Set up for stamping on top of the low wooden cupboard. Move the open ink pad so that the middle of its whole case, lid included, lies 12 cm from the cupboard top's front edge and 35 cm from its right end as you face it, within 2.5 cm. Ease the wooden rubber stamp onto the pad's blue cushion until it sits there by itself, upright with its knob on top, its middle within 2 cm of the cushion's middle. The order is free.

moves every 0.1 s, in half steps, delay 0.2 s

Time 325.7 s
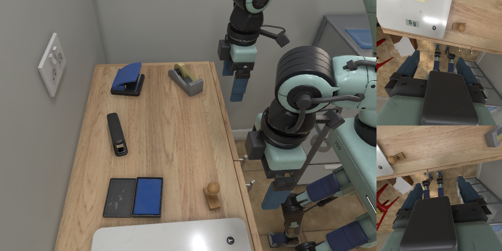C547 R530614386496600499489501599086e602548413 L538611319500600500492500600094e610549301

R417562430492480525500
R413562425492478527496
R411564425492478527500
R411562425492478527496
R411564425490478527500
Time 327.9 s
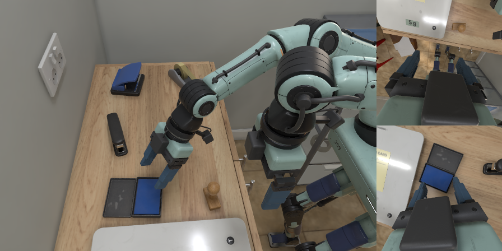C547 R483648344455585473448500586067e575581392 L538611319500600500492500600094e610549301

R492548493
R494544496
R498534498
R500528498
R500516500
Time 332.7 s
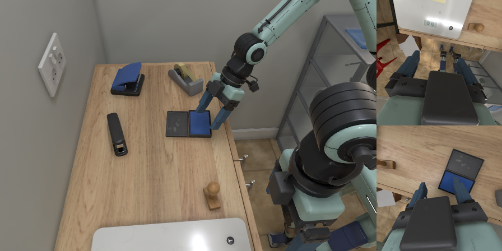C547 R519647389458587475450500587067e601553427 L543609298500600500492500600094e618547294

R512486371505508490500 L500500500
R514486369505508492500
R511486372505506492500
R513486383505506492500
R510488398503506492500
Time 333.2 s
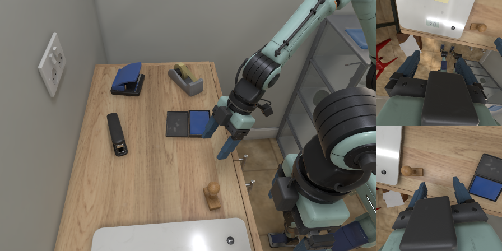C547 R522644358463591481456500590067e596553406 L543608297500600500492500600094e618547294

R508492424
R506496450500502498500
R504498474
hold
R498498498500500500500
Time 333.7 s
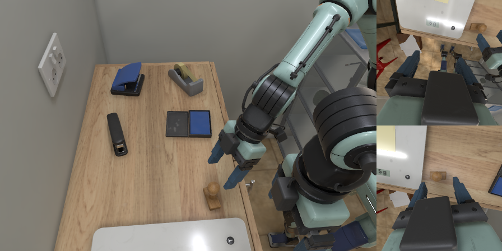C547 R524642341466593484458500591067e594555396 L543608297500600500492500600094e618547294

hold
hold
R498510500
R494520498
R486538495
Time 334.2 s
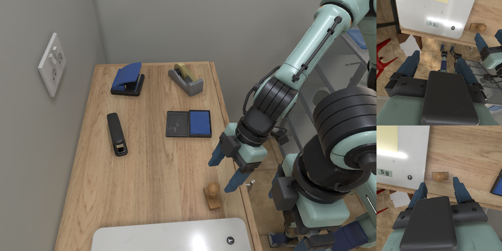C547 R524641339466593484459500591067e594555395 L543608297500600500492500600094e618547294

R480552493
R477562492502500500500
R477562492
R482550493
R486536495
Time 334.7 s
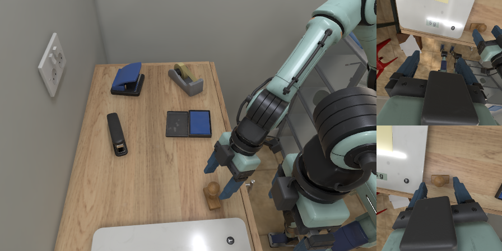C547 R521651338466593485459500591067e589561391 L543608297500600500492500600094e618547294

R494520498
hold
hold
hold
R500498500500500500460
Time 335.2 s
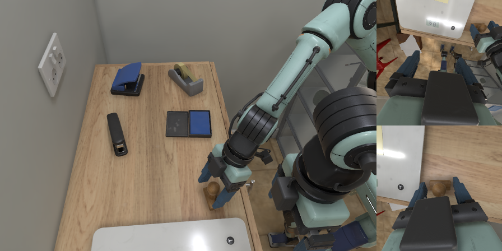C547 R519657337466593485459500591067e587564389 L543608297500600500492500600094e618547294

R498500500500500500460
R498500500500500500460
R500500500500500500463
hold
hold
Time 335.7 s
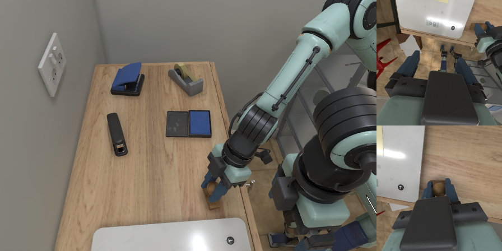C547 R519657337466593485458500591030e587564389 L543608297500600500492500600094e618547294

hold
R500490500
R500478504
R497456516500502500500
R497442534500504500500
R495444566500506500500
R495460596500510500500
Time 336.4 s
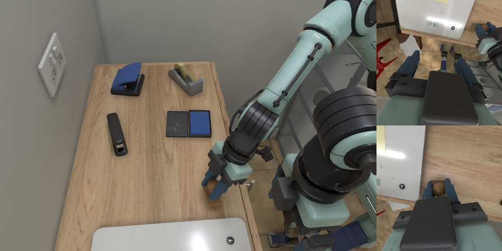C547 R519654338466593485459499591030e588563390 L543609297500600500492500600094e618547294

R491480618500512500500
R491492628498514498500
R490496630500514498500
R492498630500514500500
R492498630500514500500
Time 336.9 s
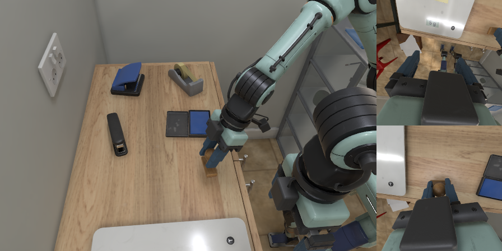C547 R517646360465593487466500594030e593555406 L543608297500600500492500600094e618547294

R493500628500514500500
R491498622500514500500
R492498612500512500500
R493502594500510500500
R494508576500508500500
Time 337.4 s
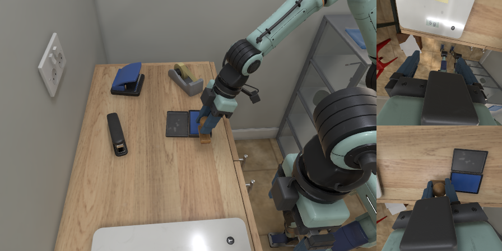C547 R515646385464593490475500597030e596554416 L543608297500600500492500600094e618547294

R496520558500506500500
R497528546
R498534532500502500500
R499530520
R499520508
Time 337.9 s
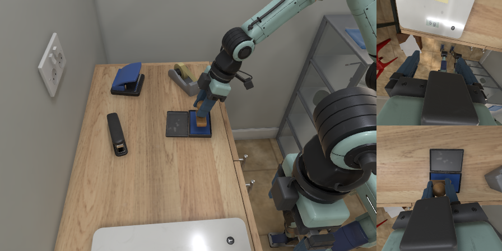C547 R514648401463593492481500598030e597554422 L543608297500600500492500600094e618547294

hold
hold
R500500500
hold
hold
R500502500
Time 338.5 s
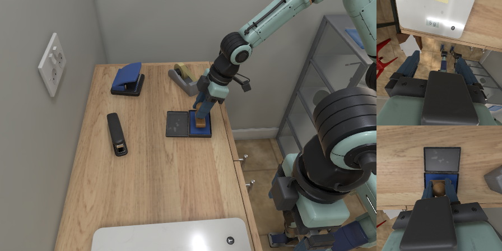C547 R514652404463593493481500598030e596556423 L543608297500600500492500600094e618547294

R500504500
R500506500
R500508500
R500508500
R500508500
R500500500
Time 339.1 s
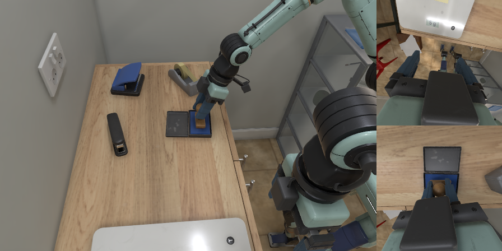C547 R514653404463593493481500598030e595556422 L543608297500600500492500600094e618547294

hold
hold
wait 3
R500500500500500500536
hold
hold
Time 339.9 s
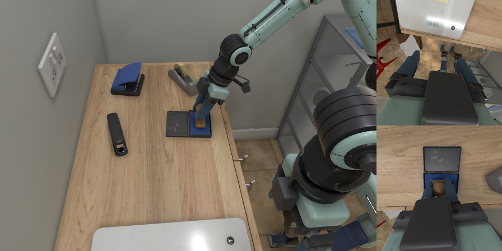C547 R514653404463593493481500598038e595556422 L543608297500600500492500600094e618547294

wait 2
R504492500
R508482501
R516460503
R526436504
R538410507
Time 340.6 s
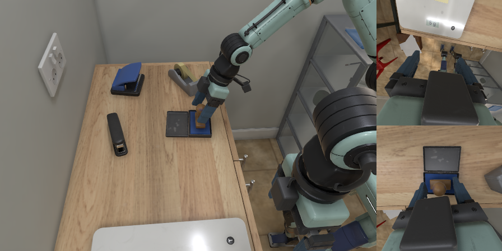C547 R514652404463593493481500598066e597555423 L543608297500600500492500600094e618547294

R547392510
R549390510
R547400510
R540424507
R528446506
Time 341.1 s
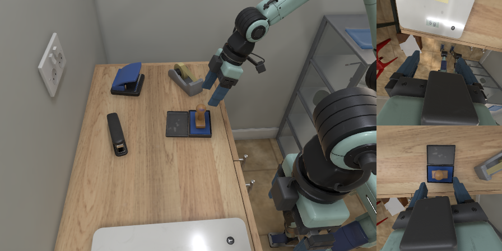C547 R522634406463593493481500598066e609547426 L543608297500600500492500600094e618547294

R516470503
hold
hold
hold
hold
